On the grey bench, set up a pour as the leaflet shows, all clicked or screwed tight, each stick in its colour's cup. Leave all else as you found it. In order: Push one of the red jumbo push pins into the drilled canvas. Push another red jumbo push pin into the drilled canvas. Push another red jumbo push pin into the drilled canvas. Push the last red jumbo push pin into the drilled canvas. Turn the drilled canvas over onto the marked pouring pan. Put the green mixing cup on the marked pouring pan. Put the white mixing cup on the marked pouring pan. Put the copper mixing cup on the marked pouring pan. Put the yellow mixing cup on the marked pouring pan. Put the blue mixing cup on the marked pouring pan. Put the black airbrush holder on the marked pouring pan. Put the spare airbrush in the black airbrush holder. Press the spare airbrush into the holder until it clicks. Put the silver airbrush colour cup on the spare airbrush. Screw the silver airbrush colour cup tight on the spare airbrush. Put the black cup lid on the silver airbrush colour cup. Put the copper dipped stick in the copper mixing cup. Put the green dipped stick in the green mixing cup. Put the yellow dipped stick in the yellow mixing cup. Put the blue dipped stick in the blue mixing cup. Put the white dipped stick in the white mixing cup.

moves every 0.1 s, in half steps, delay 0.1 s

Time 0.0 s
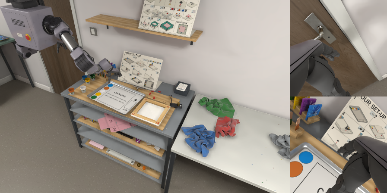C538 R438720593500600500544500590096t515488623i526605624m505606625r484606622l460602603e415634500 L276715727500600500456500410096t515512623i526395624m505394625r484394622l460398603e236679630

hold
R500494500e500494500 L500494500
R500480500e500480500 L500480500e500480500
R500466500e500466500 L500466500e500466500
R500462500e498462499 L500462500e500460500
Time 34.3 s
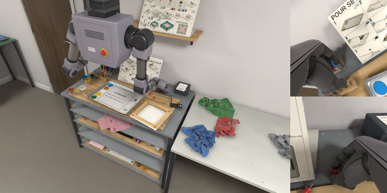C538 R545754595462586534578510561006t515532625i522561626m505544574r489540566l473538559e502678501 L418694628497600493456492410010t515471624i522436625m505456575r489460566l473463560e370671544

Rt499505500i499493500
Rt499506500i499494500
Rt499507499i499493499
Rt500506498i500495498
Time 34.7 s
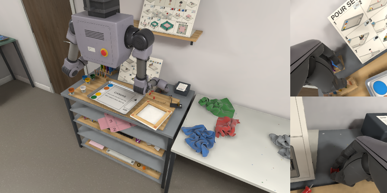C538 R545754595462586533578511561001t516534625i521556626m505544574r489540566l473538559e502678501 L418694628497600493456492410010t515471624i522436625m505456575r489460566l473463560e370671544

Rt500510496i499492496m500500498r500500498l500500498
Rt501514495i499488495m500500497r500500497
Rm500500497l500500497
Rm500500497r500500497
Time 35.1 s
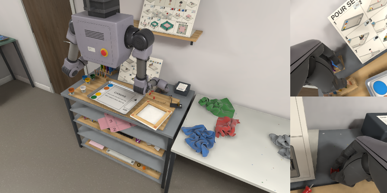C538 R545754595462586533578511561000t516535625i521554625m505544572r489540564l473538558e502678501 L418694628497600493456492410010t515471624i522436625m505456575r489460566l473463560e370671544

Rm500500497r500500497l500500498
Rm500500497l500500498
Rm500500497r500500497l500500498
R498494499
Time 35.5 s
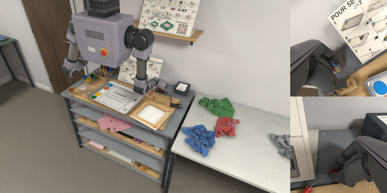C538 R545754595462586533578511561000t515535625i521553626m505544569r489540561l473538556e502678501 L418694628497600493456492410010t515471624i522436625m505456575r489460566l473463560e370671544

R500474500i499490496m500500497r500501497l500501498
R498452495t502512496i499491496m500500497l500501498
R496440482t503508498i500494498m500500497l500501498
R490438459t503507498i500495498m500501499r500501500l500501499
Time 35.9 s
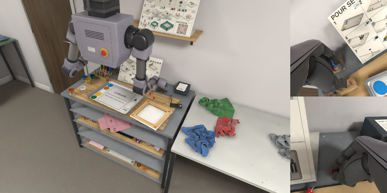C538 R545749594462586533578511561000t514536624i521554626m505544565r488541558l473539553e501678500 L418694628497600493456492410010t515471624i522436625m505456575r489460566l473463560e370671544

R485444434i499493498
R480452413t502509498i499491497
R476460402t502510497i499490496r500501499
R475470399t502511496i499489495m500500499l500500499
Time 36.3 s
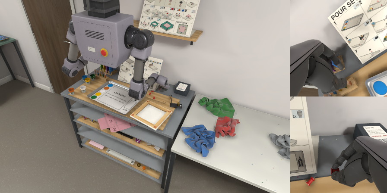C538 R541736579463586533579510561000t514536625i521555626m505545564r488542558l472540552e493677481 L418694628497600492456492410010t515471624i522436625m505456575r489460566l473463560e370671544

R476480398t503512496i499488495
R475488395t503513496r500501499
R476494393t504513496m500500499
R475498395l500501500
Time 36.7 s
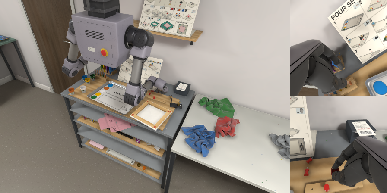C538 R537732561463587533579510561000t514536624i521554626m505545564r488543557l472540551e489673465 L418694628497600492456492410010t515471624i522436625m505456575r489460566l473463560e370671544

R476502398t503510497i499489496
R475508395t503507498i499493497
R477514396t503506499i500494498m500500502r500499501l500499501
R478522403r500499502l500499502
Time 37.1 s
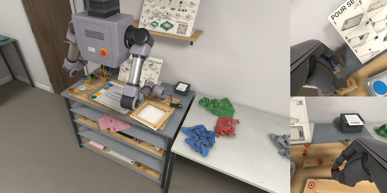C538 R532733537463586533578510561000t515536624i521555626m505545563r488543556l472541551e488660440 L418694628497600492456492410010t515471624i522436625m505456575r489460566l473463560e370671544

R479530410m500499503
R480532425r500499502
R486530436
R491522457
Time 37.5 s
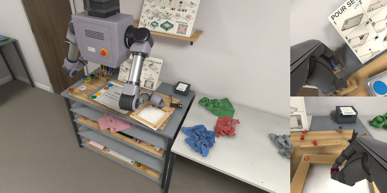C538 R528738520462586534578511561000t516536625i521555626m505544566r488542558l472540553e488652430 L418694628497600492456492410010t515471624i522436625m505456575r489460566l473463560e370671544

R496512478
hold
hold
hold
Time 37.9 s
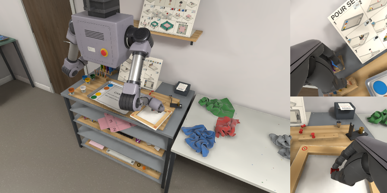C538 R527740515462586534578510561000t516536625i521555626m505544566r488542559l472540553e489650429 L418694628497600493456492410010t515471624i522436625m505456575r489460566l473463560e370671544

R500518500
R500534500
R498538499499500502500
R500528500
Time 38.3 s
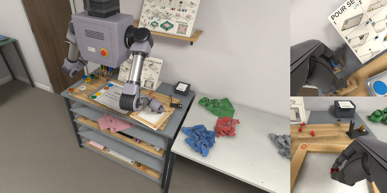C538 R527745515462586533578511561000t516536625i521555626m505544566r488542559l472540553e489653431 L418694628497600493456492410010t515471624i522436625m505456575r489460566l473463560e370671544

R500518500
hold
hold
Rt501507497i499493497m500500501l500499501
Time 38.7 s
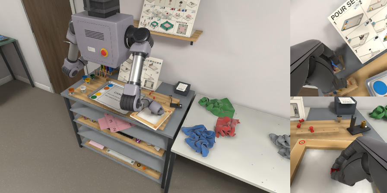C538 R527748515462586533578511561000t516536625i521555626m505544566r488542559l472540553e489654432 L418694628497600493456492410010t515471624i522436625m505456575r489460566l473463560e370671544

Rt501506498
hold
Rt501507498
hold
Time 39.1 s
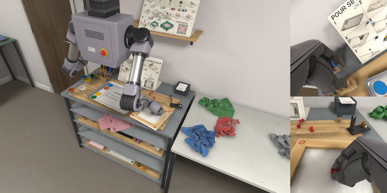C538 R527748515462586533578511561000t515536625i521555626m505544567r488542559l473539554e489654432 L418694628497600493456492410010t515471624i522436625m505456575r489460566l473463560e370671544

hold
hold
hold
hold
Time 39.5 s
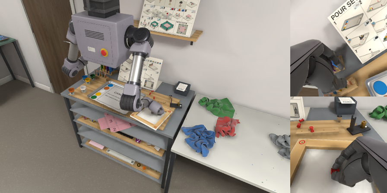C538 R527748515462586533578511561000t515536625i521555626m505544567r488542559l473539554e489654432 L418694628497600493456492410010t515471624i522436625m505456575r489460566l473463560e370671544

hold
hold
hold
hold
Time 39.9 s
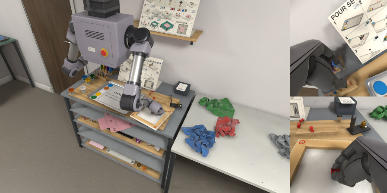C538 R527748515462586533578511561000t515536625i521555626m505544567r488542559l473539554e489654432 L418694628497600493456492410010t515471624i522436625m505456575r489460566l473463560e370671544

hold
hold
hold
hold
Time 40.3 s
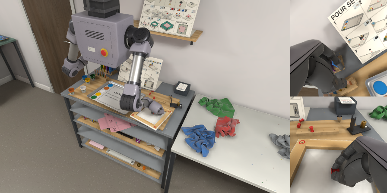C538 R527748515462586533578511561000t515536625i521555626m505544567r488542559l473539554e489654432 L418694628497600493456492410010t515471624i522436625m505456575r489460566l473463560e370671544

hold
hold
hold
hold
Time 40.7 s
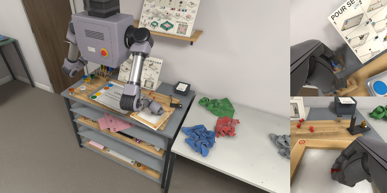C538 R527748515462586533578511561000t515536625i521555626m505544567r488542559l473539554e489654432 L418694628497600493456492410010t515471624i522436625m505456575r489460566l473463560e370671544

hold
hold
hold
Rt503507498
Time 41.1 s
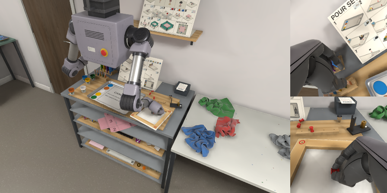C538 R527748515462586533578511561000t515536625i521555626m505544567r488542559l473539554e489654432 L418694628497600493456492410010t515471624i522436625m505456575r489460566l473463560e370671544

hold
hold
hold
hold
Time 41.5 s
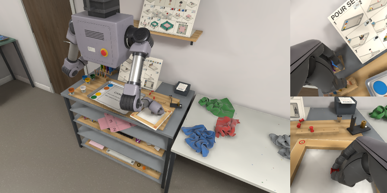C538 R527748515462586533578511561000t516536625i521555626m505544567r488542559l473539554e489654432 L418694628497600493456492410010t515471624i522436625m505456575r489460566l473463560e370671544

hold
hold
hold
hold
hold
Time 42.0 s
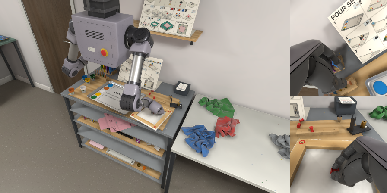C538 R527748515462586533578511561000t516536625i521555626m505544567r488542559l473539554e489654432 L418694628497600493456492410010t515471624i522436625m505456575r489460566l473463560e370671544

hold
hold
Rt501504499i500497499 L510518485495498493500
Rt499500500i500499500 L521538468490496484500
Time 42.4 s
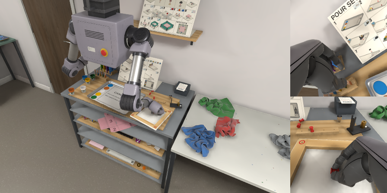C538 R527748515462586533578511561000t516536625i521555626m505544567r488542559l473539554e489654432 L418694628497600492456492410010t515471624i522436625m505456575r489460566l473463560e370672543

Rt500499500i500501500 L531554453487496477500
Rt500499500 L536560449486494475500
Rt501499500i500501500 L540566444483494471500
Rt500499500i500501500 L539568441483494471500
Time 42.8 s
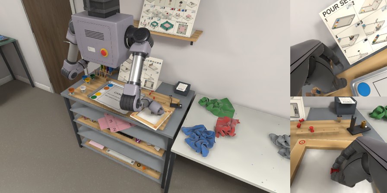C538 R527748515462586533578511561001t516534625i521556626m505544567r488542559l473539554e489654432 L424704619511598484458490410010t515471624i522436625m505456575r489460566l473463560e372672534

Rt500495500i500505500 L540572440482494470500
R501496498t500493500i501508500m500500504r500499503l500499503 L539570441482494470500
R500480500t500495500m500500505r500499505l500499504 L540568444484494469500
R501462503501498498500t499498500m500500505r500499505l500499504 L538568443484494469500
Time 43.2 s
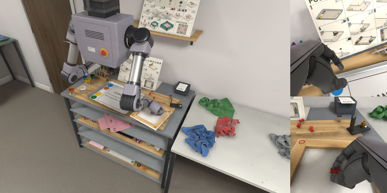C538 R527748515462586533578511561007t516530625i522561626m505544568r488541559l473538555e489654432 L433718607531591473459487409010t515471624i522436625m505456575r489460566l473463560e375672523

R515446515498494495500m500500504r500499504l500500503 L537564445484494474500
R529436531494490490500 L534558452485494477500
R544430550489484486500r500500502 L530550459488496480500
R552428561488480485500 L522542466490496484500
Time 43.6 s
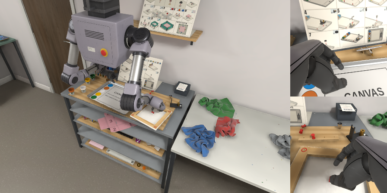C538 R531736519464589529576509565012t515528625i522565626m505543574r489540565l473538559e492652430 L442732595550579465461485409010t515471624i522436625m505456575r489460566l473463560e380671515

R558426566487478482500 L515524481495498488500
R560424567487478482500
R558426566485476481500
R558428566485476481500
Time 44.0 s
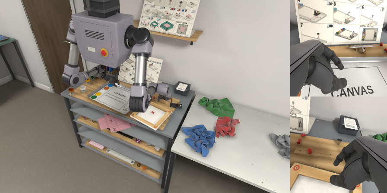C538 R541723530471594517567507574012t515528625i522565626m505543574r489540566l473538559e502657434 L445736591556574463461485409010t515471624i522436625m505456575r489460566l473463560e381671514

R559428564486478479500
R559428564485478481500
R557428563487478482500
R556430562487478482500
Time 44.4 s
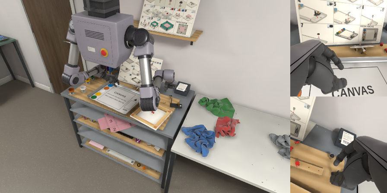C538 R554709543483599503556507583012t515528625i522565626m505543574r489540566l473538559e517665446 L445736591556574463461485409010t515471624i522436625m505456575r489460566l473463560e381671514

R548438554488482485500
R541448546489484486500
R526466529
hold
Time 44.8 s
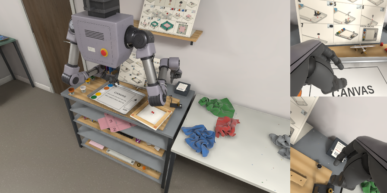C538 R565695554495600493545508589011t515528625i522565626m505543574r489540566l473538559e528671464 L445736591556574463461485409010t515471624i522436625m505456575r489460566l473463560e381671514

R500500500
hold
hold
B498495500
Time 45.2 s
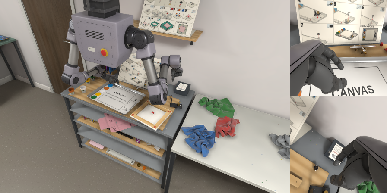C538 R566694555496600493544508590011t515528625i522565626m505543574r489540566l473538559e529672466 L445736591556574463461485409010t515471624i522436625m505456575r489460566l473463560e381671514

B495486500
R502500496 B492476500
B489466500
B486457501
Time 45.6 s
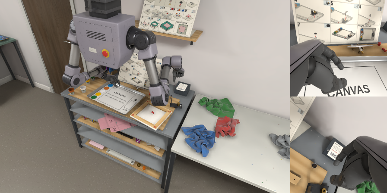C538 R570694550496600493544508590011t515528625i522565626m505543574r489540566l473538559e535672460 L450736586556574463461485409010t515471624i522436625m505456575r489460566l473463560e387671508

B483449501
B481443501
B479437500
B478434500
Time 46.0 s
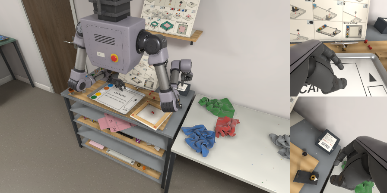C538 R584694537496600493544508590011t515528625i522565626m505543574r489540566l473538559e547672448 L463736573556574463461485409010t515471624i522436625m505456575r489460566l473463560e399671496

B477432501
B477432501
B477433501
B478436500
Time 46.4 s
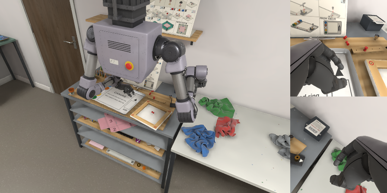C538 R608694514496600493543508590011t515528625i522565626m505543574r489540566l473538559e574672423 L487736550556574463461485409010t515471624i522436625m505456575r489460566l473463560e425671470

B480441500
B482445500
L500500500 B484452501
B487461501
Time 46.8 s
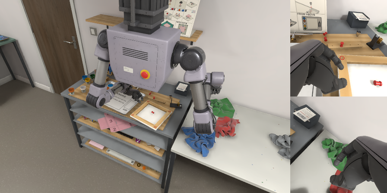C538 R626694497496600493543508590011t515528625i522565626m505543574r489540566l473538559e591671406 L505736532556574463461485409010t515471624i522436625m505456575r489460566l473463560e443671453

B490472500
B494481500
B497491500
hold
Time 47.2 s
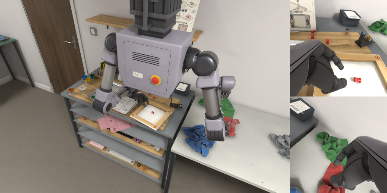C538 R634694488496600493543508590011t515528625i522565626m505543574r489540566l473538559e598671399 L513736524556574464461485409010t515471624i522436625m505456575r489460566l473463560e449671447

hold
hold
hold
hold
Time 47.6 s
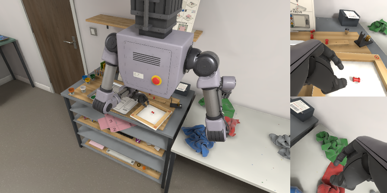C538 R634694489496600493543508590011t515528625i522565626m505543574r489540566l473538559e597671400 L513736524556574464461485409010t515471624i522436625m505456575r489460566l473463560e449671447

L518514491500506500500
L537528481500512500500
L548534477500516500500
L545536478500516500500
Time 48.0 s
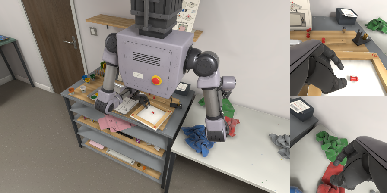C538 R634694489496600493543508590011t515528625i522565626m505543574r489540566l473538559e597672400 L516738522555574461458485411010t515471624i522436625m505456575r489460566l473463560e453673447

L539534482500514500500
L530532486500510500500
L515528492
L504524497
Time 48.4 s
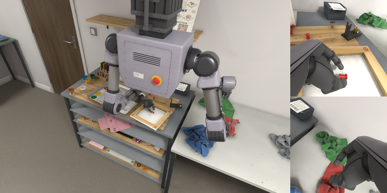C538 R634694489496600493543508590011t515528625i522565626m505543574r489540566l473538559e597672400 L525746518550574456449485416010t515471624i522436625m505456575r489460566l473463560e463675449

L500514500
hold
Li500499501
Lt500499500
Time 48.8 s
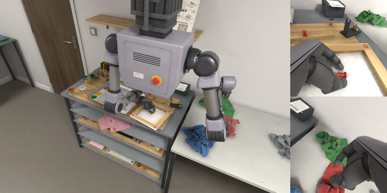C538 R634694489496600493543508590011t515528625i522565626m505543574r489540566l473538559e597671400 L525748518551574456449485416009t515471625i522437625m505456575r489460566l473463560e463675450

hold
Li500498501
Li500497501
Lt500496500i500502501
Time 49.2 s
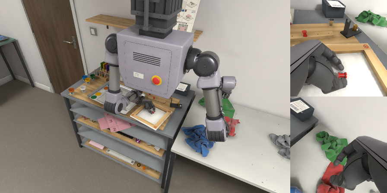C538 R634694489496600493543508590011t515528625i522565626m505543574r489540566l473538559e597671400 L525748518551574456449485416008t515471625i522438625m505456575r489460566l473463560e463675450

Lt500494500i500504500
Li500505500
Lt499494500i499506500
Lt499494500i499505500
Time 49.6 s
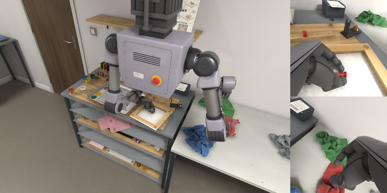C538 R634694489496600493543508590011t515528625i522565626m505543574r489540566l473538559e597671400 L525748518551574456449485416002t516466625i521442626m505456575r489460566l473463560e463675450

L499504497t499494500i500506500
Lt499494498i499504498m500500499
Lt499491496i499508496m500500497r500500498l500500498
Lt500486494i499512494r500500497
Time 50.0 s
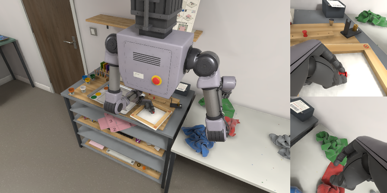C538 R634694489496600493543508590011t515528625i522565626m505543574r489540566l473538559e597671400 L525748518550574456449485416000t516465626i521445626m505456574r489460566l473463560e463675450

Li499511495m500500497l500500497
Lt500486496m500500497r500500497
Lm500500497r500500497l500500498
Lm500500497l500500498
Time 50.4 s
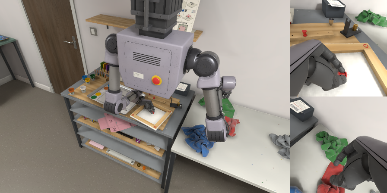C538 R634694489496600493543508590011t515528625i522565626m505543574r489540566l473538559e597671400 L525748518550574456449484416000t516465625i521446625m505456571r489460563l473462557e463675450

Li499510496m500500497r500500497l500500498
hold
Lm500500497r500499497l500499498
hold
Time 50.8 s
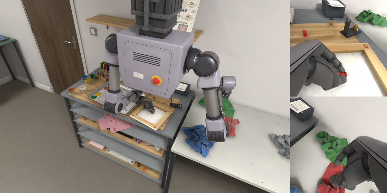C538 R634694489496600493543508590011t515528625i522565626m505543574r489540566l473538559e597671400 L525748518550574456449484416000t516465625i521446625m505456567r489460559l473462555e463675450

Lm500500497r500499498l500499498
hold
L499502497m500499498r500499498l500499498
L500486500500500500500
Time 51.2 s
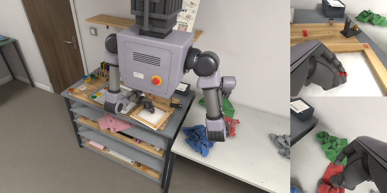C538 R634694489496600493543508590011t515528625i522565626m505543574r489540566l473538559e597671400 L525748518550574456449484416000t516465625i521446625m505456564r488459557l473461552e463675450

L500464500
L500442504504502500500t502489497i499509497r500499500l500499499
L500432509508504502500t503493498i499506498l500499500
L501440521518508505500t504492497i500507497m500500501
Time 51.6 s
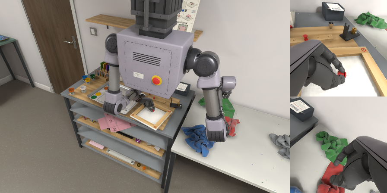C538 R634694489496600493543508590011t515528625i522565626m505543574r489540566l473538559e597672400 L525742518550575456448485416000t513463624i521445625m505455563r488458556l472460551e463674447

L500450531528514508500t503493498i499507497r500500501l500500501
L500462536534518509500t503494498i500506498m500500502l500501501
L500470536534518509500m500500502r500501502l500501502
L500476536532516508500m500501502r500501502
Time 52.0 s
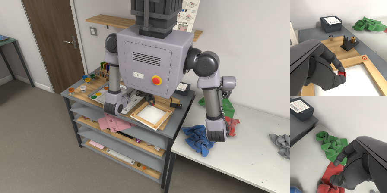C538 R634694489496600493543508590011t515528625i522565626m505543574r489540566l473538559e597671400 L524731525542585468440499420000t515464624i521444626m505455564r488457557l472460552e465674446

L500480536534516509500m500501502r500501502
L500486536534516509500
L500494536534516509500
L498498535534516509500
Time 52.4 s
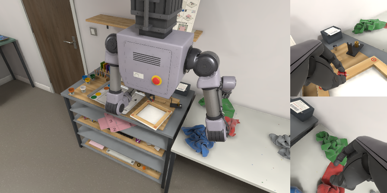C538 R634694489496600493543508590011t515528625i522565626m505543574r489540566l473538559e597671400 L524727533533593485431513429000t515464624i521444626m505456566r488458559l472461553e466675448

L498502535534516509500
L499504533534516509500
L499504533534516509500
L498504535536518509500l500500501
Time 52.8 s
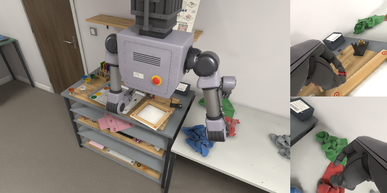C538 R634694489496600493543508590011t515528625i522565626m505543574r489540566l473538559e597671400 L523728541527596504422524442000t515464624i521444626m505456566r488458559l472461553e466676451

L498504535533516510500
L498504535533516510500
L499504533534516509500
L498508535534516509500
